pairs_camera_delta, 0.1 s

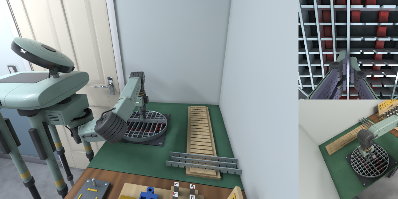R -43 108 1007, 8 91 41, -23 41 -88, 4. Base. Camera 1444, -7 -91 -41

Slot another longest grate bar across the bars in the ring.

position x=+0 y=+6 z=+3 rotation rx=+0.1 ry=-0.2 rz=+0.6 grip=-4
